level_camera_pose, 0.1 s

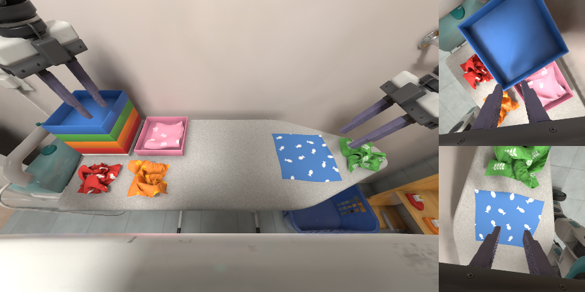R 382 334 267, -34 94 0, 0 0 -100, 45. L -331 257 304, 0 100 0, 41 0 91, 37. Base. Head 0 55. Camera 1344, 0 82 57, 100 0 0
R595583317466594500500500400045 L417564326500600500541500591037 B500500500 E500500

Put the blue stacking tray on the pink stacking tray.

L411564324500600500529500596037
